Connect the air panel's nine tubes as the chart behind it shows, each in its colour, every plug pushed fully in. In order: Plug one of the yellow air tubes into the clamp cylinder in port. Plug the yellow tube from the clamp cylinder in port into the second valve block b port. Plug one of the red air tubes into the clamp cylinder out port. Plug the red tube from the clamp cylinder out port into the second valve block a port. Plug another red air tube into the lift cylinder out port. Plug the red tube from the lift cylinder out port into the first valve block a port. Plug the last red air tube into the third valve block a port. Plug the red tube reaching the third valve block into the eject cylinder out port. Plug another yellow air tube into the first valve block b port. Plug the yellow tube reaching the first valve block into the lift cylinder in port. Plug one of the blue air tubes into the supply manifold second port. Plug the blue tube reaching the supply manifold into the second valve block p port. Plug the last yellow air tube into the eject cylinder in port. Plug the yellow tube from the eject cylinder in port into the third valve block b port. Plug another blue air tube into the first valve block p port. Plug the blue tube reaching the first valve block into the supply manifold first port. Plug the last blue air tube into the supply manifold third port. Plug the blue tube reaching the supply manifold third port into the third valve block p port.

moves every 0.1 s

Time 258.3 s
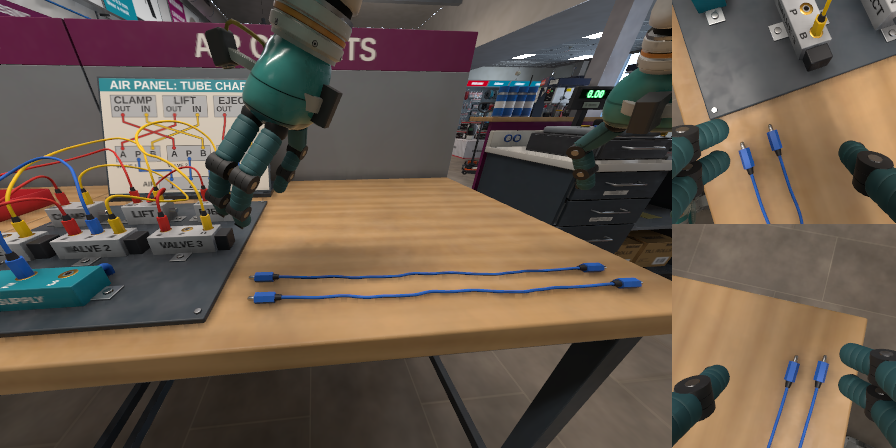C526 R593521322543587522539504408073t500455645i512544647m488545647e623445261 L480521317455588518532496595073t500546646i512456647m488456647e434448292 E500526

R494524510507502491500 L500525509506498510500
R495524510507502490500 L500524508507498509500
R495525509506501491500 L500524508506499509500
R496527507505501493500 L500526506504499507500
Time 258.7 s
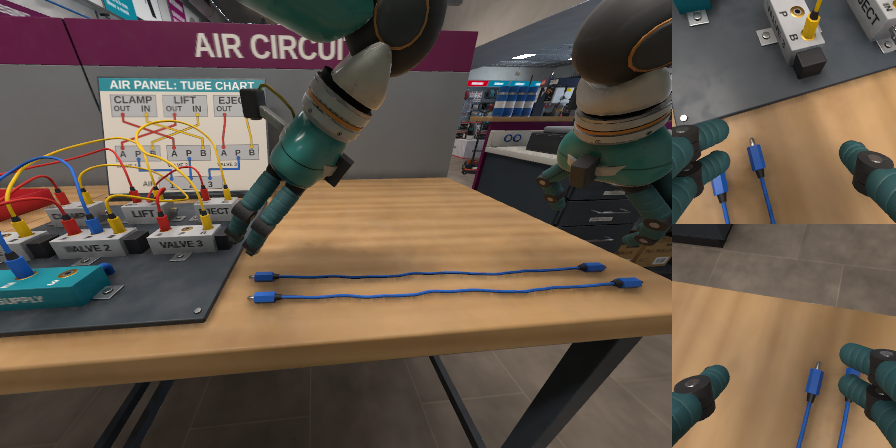C526 R591532326554579529538508408073t500455645i512544647m488545647e616452271 L480531321443578524530493595073t500546646i512456647m488456647e444455294 E500526

R498527504503501495500 L500527504503499505500
R499525502502500497500 L500525502
R499522501 L500523500
R500517501 L500517501
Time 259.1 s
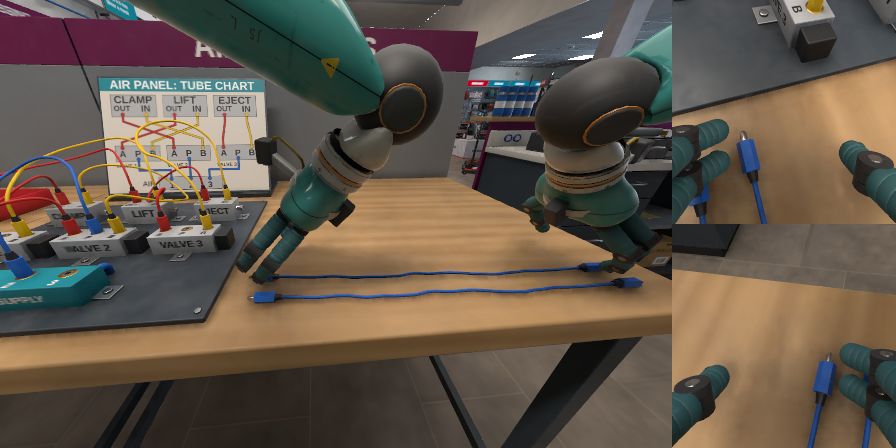C526 R591542327558576531537509408073t500455645i512544647m488545647e613459275 L480541322440576525530492595073t500546646i512456647m488456647e449462294 E500526

R500512502e496504503 L500512502
R500506506 L500506506
R499502510 L500503509
R499503511 L500502511
